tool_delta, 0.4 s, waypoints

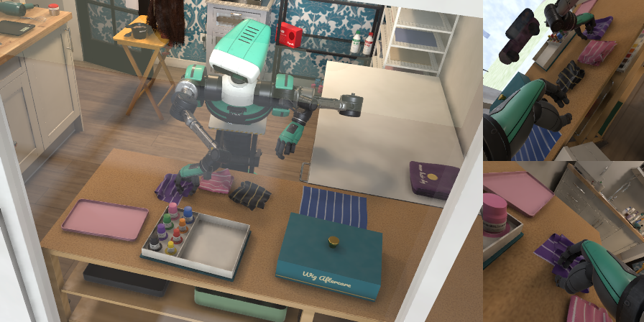R -135 1176 1393, -12 99 0, -97 -12 23, 22, tips 15 28 124, 24 65 125, 6 65 125, -10 40 66, -21 39 60. L 242 1072 1532, 0 100 0, 60 0 80, 19, tips 15 -30 124, 23 -63 125, 6 -64 125, -10 -40 66, -21 -39 59. Base. Camera 1993, 4 59 81, 100 -7 0

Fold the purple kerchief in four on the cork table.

R500494502506500500493t500503501i500496500m500496500r500500500l501500499 L500500500500500500501t500500500i500499500m500500500r500500500l501500500 B500500500
